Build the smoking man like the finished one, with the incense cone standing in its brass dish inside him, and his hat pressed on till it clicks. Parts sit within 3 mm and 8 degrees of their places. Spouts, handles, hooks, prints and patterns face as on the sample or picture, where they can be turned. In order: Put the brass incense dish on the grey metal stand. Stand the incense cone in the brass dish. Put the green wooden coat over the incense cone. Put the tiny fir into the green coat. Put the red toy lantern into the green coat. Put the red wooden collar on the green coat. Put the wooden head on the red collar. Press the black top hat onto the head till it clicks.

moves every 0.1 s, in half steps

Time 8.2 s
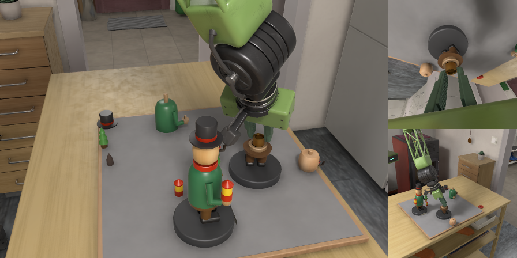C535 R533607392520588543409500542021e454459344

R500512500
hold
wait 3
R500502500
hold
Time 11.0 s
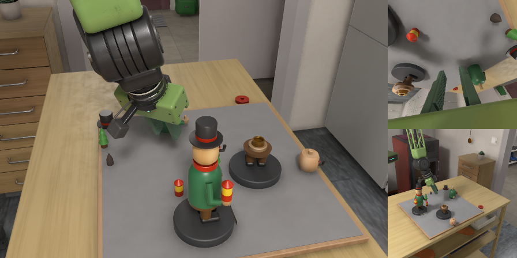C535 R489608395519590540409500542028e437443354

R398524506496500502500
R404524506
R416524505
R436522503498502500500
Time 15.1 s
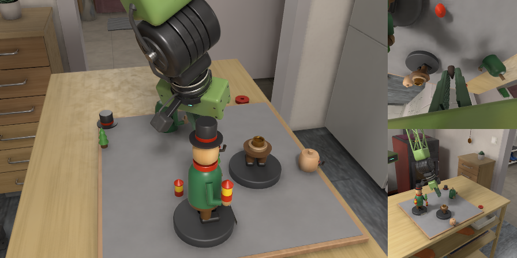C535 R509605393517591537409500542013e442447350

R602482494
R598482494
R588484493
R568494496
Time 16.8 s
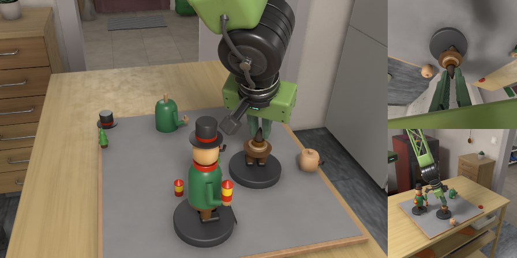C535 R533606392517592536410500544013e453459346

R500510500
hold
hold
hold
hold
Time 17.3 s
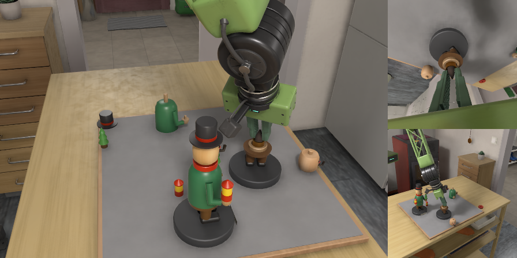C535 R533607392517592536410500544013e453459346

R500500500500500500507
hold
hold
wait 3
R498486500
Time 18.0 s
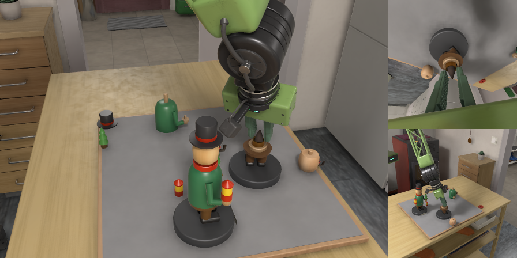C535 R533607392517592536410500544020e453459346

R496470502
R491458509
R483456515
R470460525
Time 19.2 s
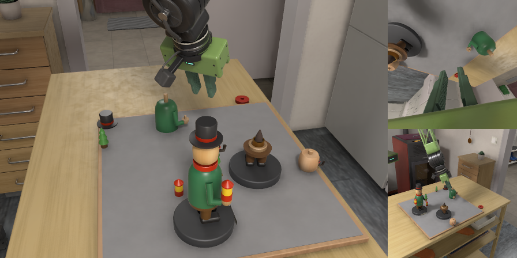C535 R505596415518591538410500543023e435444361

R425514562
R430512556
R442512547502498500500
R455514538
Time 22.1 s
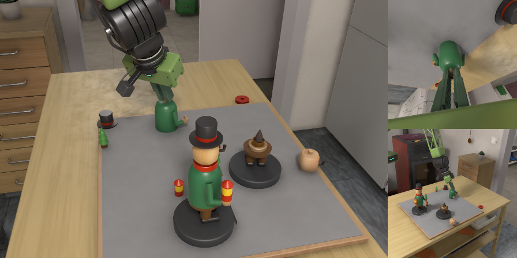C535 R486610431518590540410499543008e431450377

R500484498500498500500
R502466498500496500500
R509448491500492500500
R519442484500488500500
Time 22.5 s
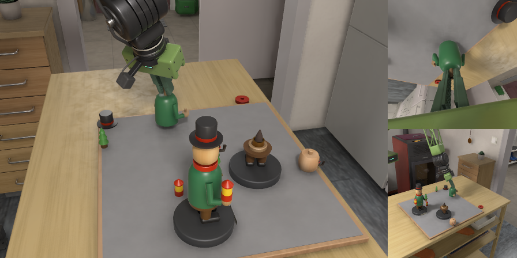C535 R487604431517590540408500540008e429446374

R530444473500482500500
R537450467500480500500
R549456458500474500500
R558458451500470500500
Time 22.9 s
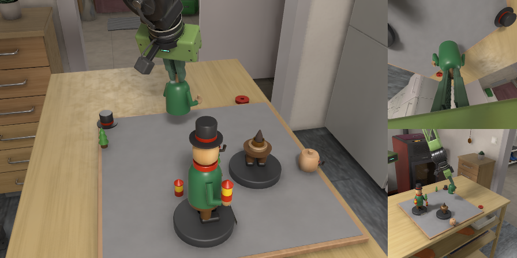C535 R494593424511590542403500525008e430441365

R566462443500466500500
R567468440500464500500
R569474440500464500500
R569476438500466500500
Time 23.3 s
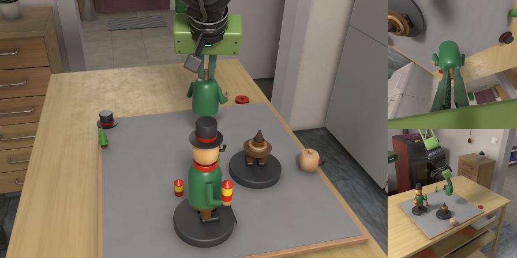C535 R508586411500590543400500500008e437443353

R571478438500466500500
R573478438500468500500
R568480442500474500500
R560484447500478500500
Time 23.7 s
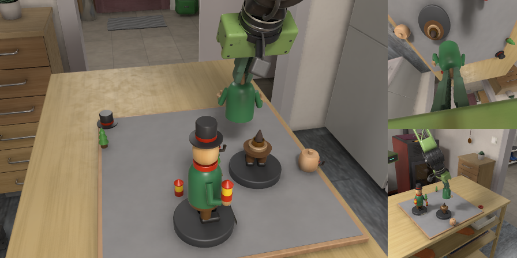C535 R522581399490590542402499479008e446449344

R547492460500484498500
R532502473500492498500
R517508487500496500500
R505510494
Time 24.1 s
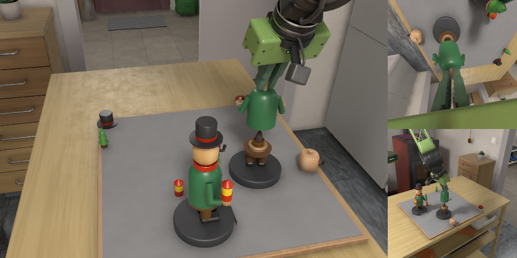C535 R531581392486590541405500469008e451454340

hold
hold
hold
hold
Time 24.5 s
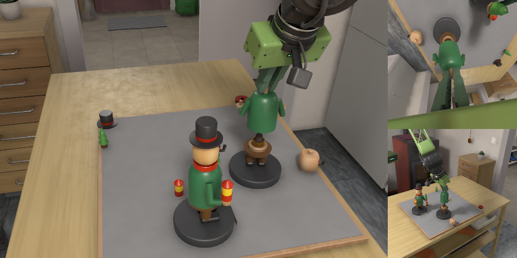C535 R531582391486590541405500469008e451454340

R500514502
R500528502
R500540502502500502500
R498540500
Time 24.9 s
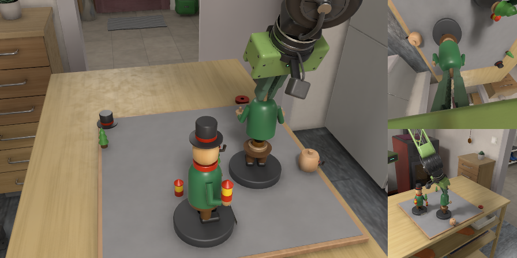C535 R531587392486590541405499469008e453457341

R500532500
R500522500
R500516500
R500512500
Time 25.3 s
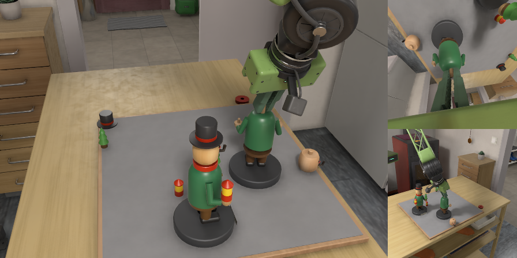C535 R531592392486590541405499469008e455460341

R498506500
hold
hold
hold
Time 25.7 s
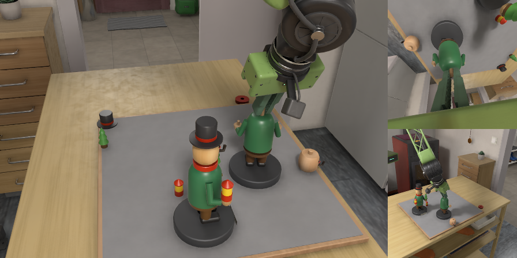C535 R530593392486590541405499469008e455461341

R502504500
R502506498
R500506498
R498502498500500500510
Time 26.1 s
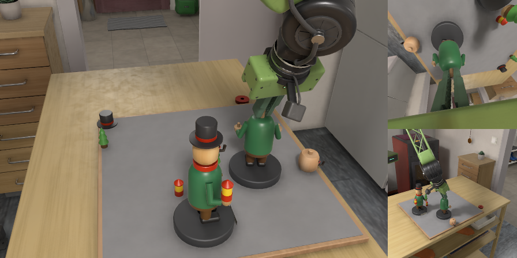C535 R531594391486590541405499469008e456461341

R500500500
hold
hold
hold
hold
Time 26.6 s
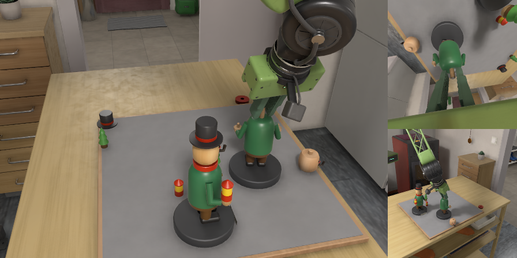C535 R531594391486590541405499469018e456461341

R498484500
R494470502
R482462503498498498500
R468468507496496498500
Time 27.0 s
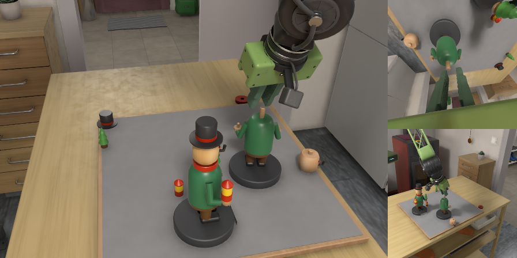C535 R528589392486590540405500468018e453457341

R453476510492492497500
R441488511488490497500
R425504516483486493500
R413514517479482492506
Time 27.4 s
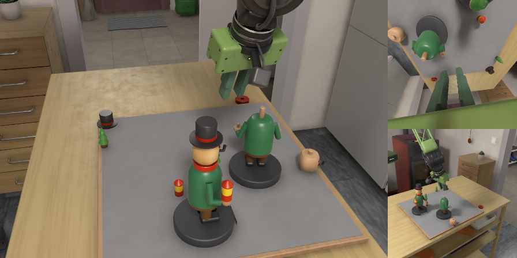C535 R514587395487594530408500460018e445449346

R407520518477478488500
R411526515475476486510
R413530513475474486500
R417530515475474484503
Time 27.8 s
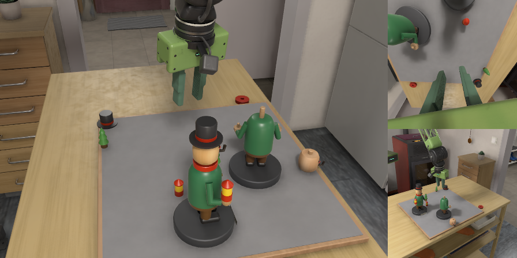C535 R495593398493599511417500444032e435442357

R421532514477476484500
R423532514476476482500
R427530514478476482500
R429528516480478482500
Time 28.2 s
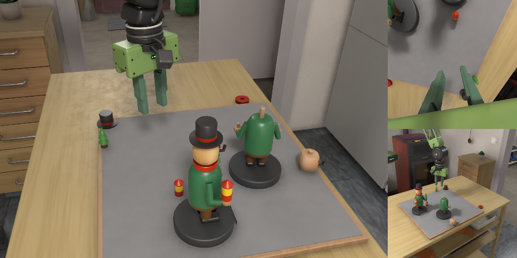C535 R479599402506600495428501431033e425439369

R435526515483480483500
R439524513485482485500
R443524513487484487500
R443524513489486487500
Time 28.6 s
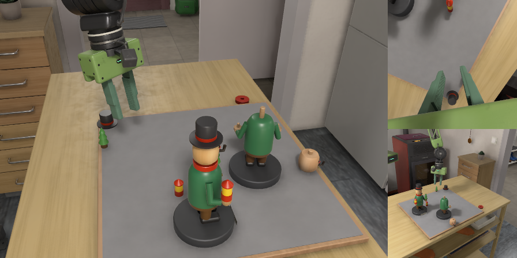C535 R466605405518597486437500422033e417439381

R439526515489486487500
R439524515491486487500
R449524514493490491500
R465520509495494492500
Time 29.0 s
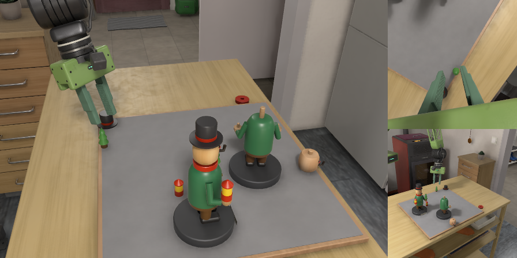C535 R455610408527595482444500417033e410441391

R480518506498496496500
R488512503498498498500
R496506500
hold
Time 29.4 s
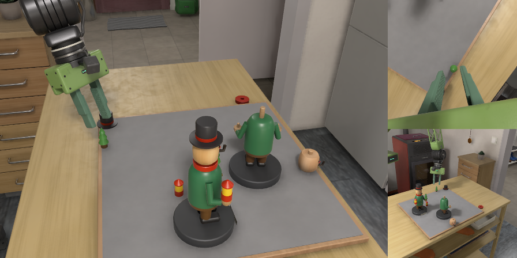C535 R452612408529594481446500416033e409443395

hold
hold
R502516500500498500500
R504534498
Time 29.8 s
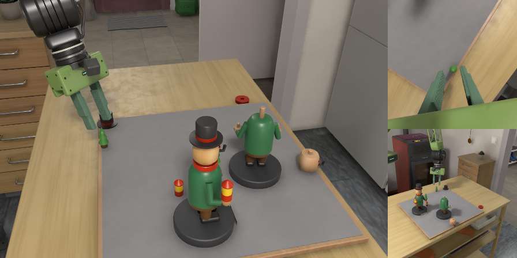C535 R453614408529594482446500416033e410443395

R504544498
R502540500
R500532500
R502524500
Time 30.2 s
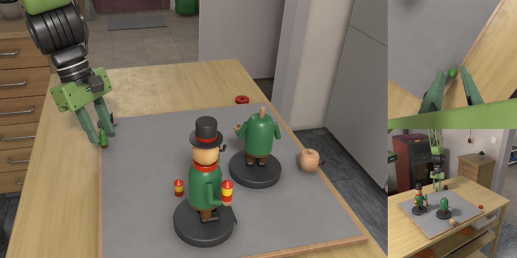C535 R453622408529594481446500416033e414450398

R500516500
R500512500
hold
hold
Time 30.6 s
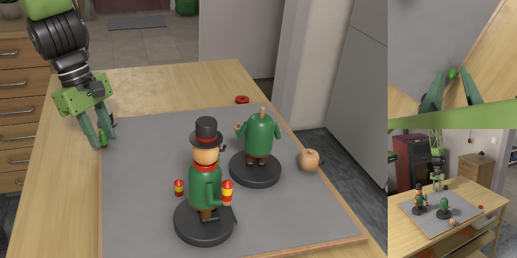C535 R453624408529594482446500416033e415453400

R500498500500500500481
R500500500
hold
hold
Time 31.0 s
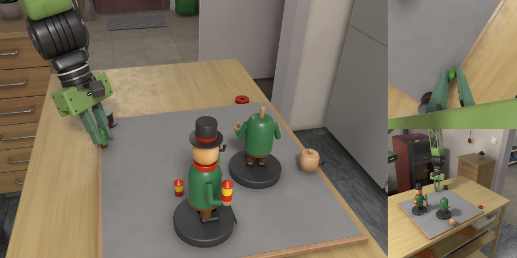C535 R453624408529594482446500416018e415452399

hold
hold
R502484500
R506468500
R522456496
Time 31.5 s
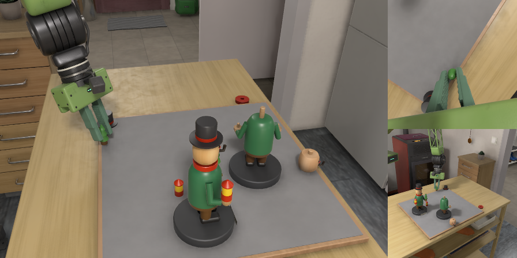C535 R454621408529594482446500416018e414450398

R540454493
R561452487
R577452484
R591458485
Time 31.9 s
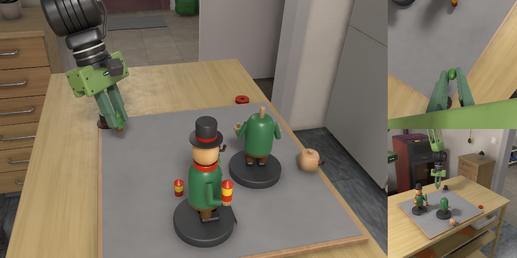C535 R466611405529594482446500416018e416444389

R599462484
R601468482
R601472482
R601472482
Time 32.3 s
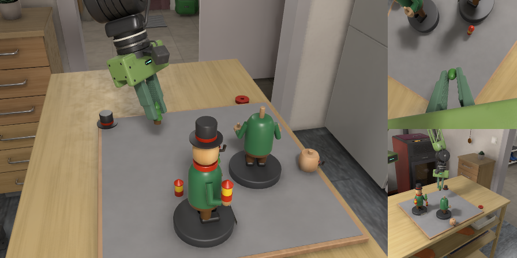C535 R487604401528594481446500416018e423443379

R603472482
R603472482
R601472482500500498500
R593474482
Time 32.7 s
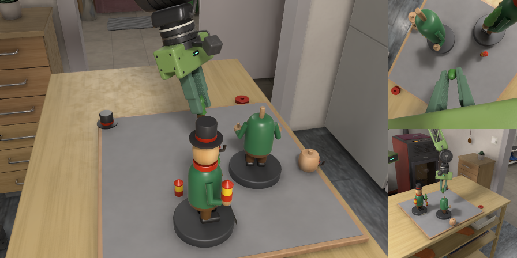C535 R508598397528594481446500416018e431446372

R583480483
R567490487
R548500492
R526508496
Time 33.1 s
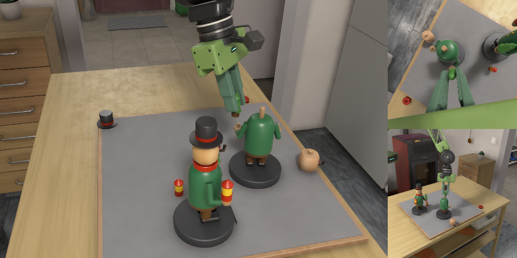C535 R523595394529594481446500416018e436450368

R510510499500500498500
R500508500
hold
hold
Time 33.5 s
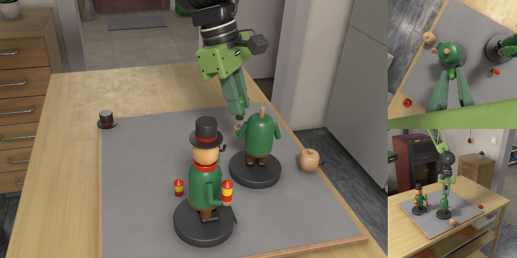C535 R524597394530594481446500416018e437451368

hold
R498508500
R498516498500502502500
R498518498
R500514500
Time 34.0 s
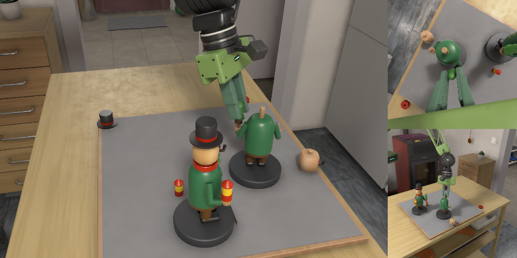C535 R524599394528594481445500416018e438453369

hold
hold
R500500500
hold
R500502500
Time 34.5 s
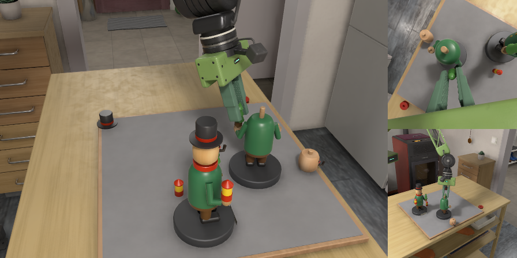C535 R524600394529594481445500416018e439454369

R500504500
R500508500
R500508500
R500504500500500500510
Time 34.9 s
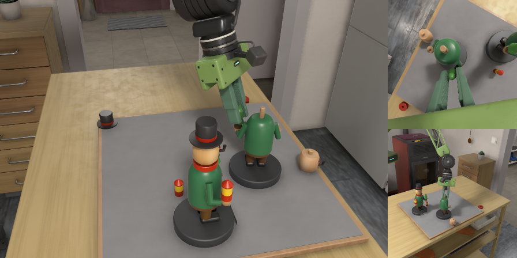C535 R523602394529594481445500416018e439454369

R500500500500500500508
hold
hold
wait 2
R500486498
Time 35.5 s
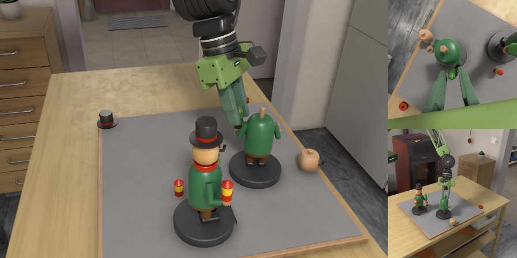C535 R524601394529594481445500416026e439454369

R498468498
R494450496
R491446493
R483456483
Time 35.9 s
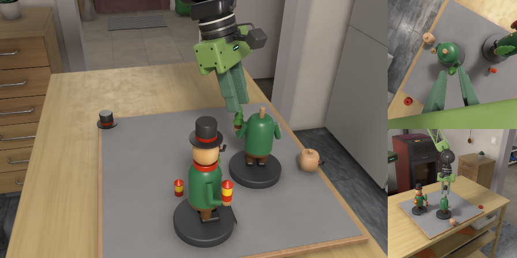C535 R523594394529594481445500416026e435448367

R474470476
R466494471
R459516465500500500504
R453538460
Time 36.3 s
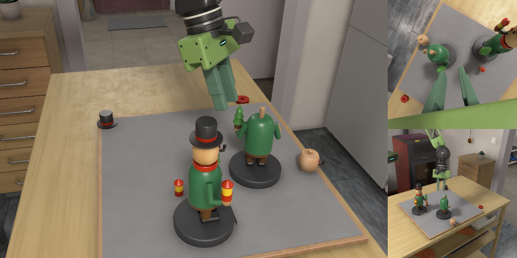C535 R516591387529594481445500416026e432442364

R448554454500498500505
R446564452
R446568454
R448562458
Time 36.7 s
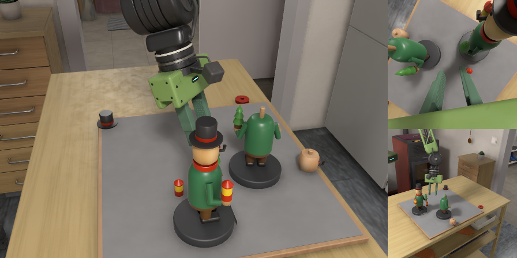C535 R504603377529594482446500416031e434444362

R457556463
R468544473
R478534482
R487522489
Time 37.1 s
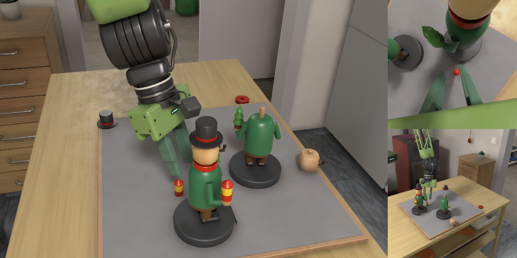C535 R497613371529594482446500416031e437448362

R494514495
hold
R500502500
hold
hold
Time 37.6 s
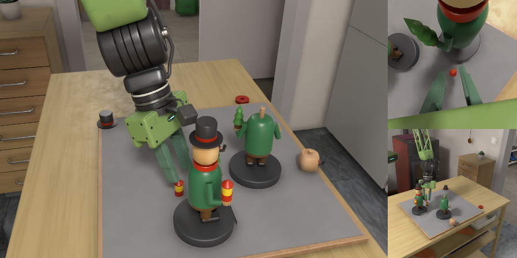C535 R496615371529594482446500416031e438449362

R502516502
R502532502
R502544502
R500540500
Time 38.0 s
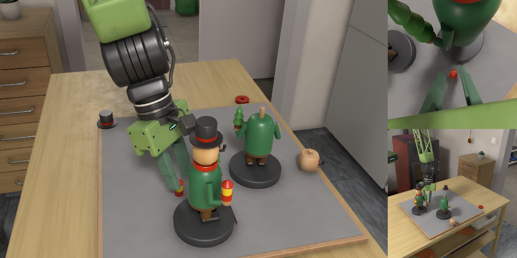C535 R496621371529594482446500416031e441453364

R500532500
R500524500
R500516500
R500510500
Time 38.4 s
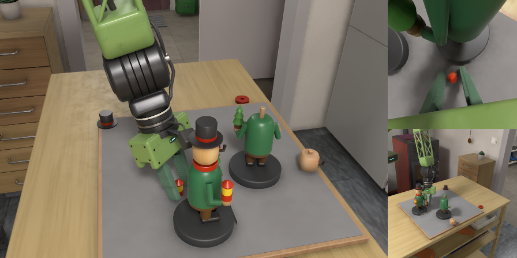C535 R496626371529594482446500416031e444458365

hold
R500502500
hold
R500500500500500500482
hold
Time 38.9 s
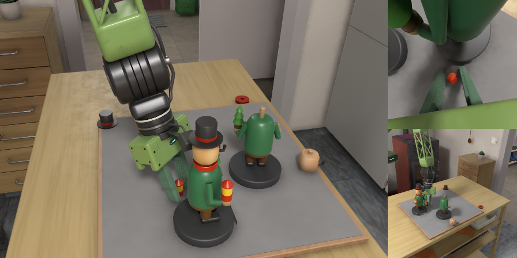C535 R496627371529594482446500416031e444458366

hold
hold
hold
hold
R500500500500500500495
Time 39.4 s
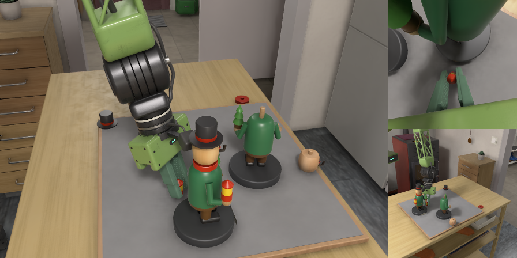C535 R496627371529594482446500416017e444458366

hold
hold
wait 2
R500484500500498500500
R500464502500494500500
